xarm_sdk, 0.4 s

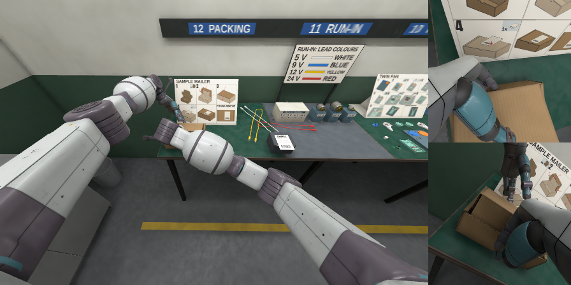R 731 191 78, 9 0 -100, 100 -2 9, 0, tips 20 49 152, 25 66 155, 9 54 85. L 891 192 115, -64 -56 -52, -64 1 77, 65, tips 21 0 153, 21 -117 154, 8 -54 93. Base. Head 0 46. Camera 195 -1 646, 69 0 -72, 0 -100 0
right.set_servo_cartesian([731.2, 191.0, 78.3, 174.7, 0.0, 89.1])
right.set_gripper_position(0)
right.move_thumb(20.4, 49.5, 152.2)
right.move_index(25.4, 66.0, 155.0)
right.move_middle(9.2, 54.1, 84.7)
left.set_servo_cartesian([891.2, 192.4, 114.8, 124.1, -21.2, -62.8])
left.set_gripper_position(466)
left.move_thumb(21.3, 0.0, 153.4)
left.move_index(21.2, -117.2, 154.4)
left.move_middle(8.1, -54.0, 93.0)
base.move(0.0, 0.0, 0.0)
head.move(0.1, 46.0)

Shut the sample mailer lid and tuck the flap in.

right.set_servo_cartesian([739.6, 190.7, 103.8, 174.9, 0.1, 89.1])
right.move_thumb(21.7, 51.2, 151.4)
right.move_index(25.8, 63.5, 154.8)
right.move_middle(9.1, 55.1, 84.9)
left.set_servo_cartesian([890.9, 193.1, 114.7, 123.7, -21.0, -62.8])
left.set_gripper_position(459)
left.move_thumb(21.5, 0.0, 153.3)
left.move_index(21.3, -114.4, 154.3)
left.move_middle(8.1, -54.0, 92.9)
base.move(-0.1, 0.1, 0.0)
